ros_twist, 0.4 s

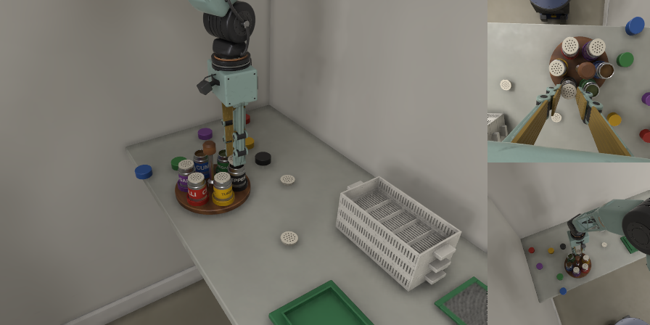R 812 191 129, 0 0 -100, 11 99 0, 40. Camera 406 -578 694, 40 72 -57, 86 -50 -3

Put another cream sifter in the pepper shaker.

twist: {linear: {x: 0.000, y: -0.001, z: -0.027}, angular: {x: 0.00, y: 0.00, z: 0.00}}
gripper: {position: 0.030}
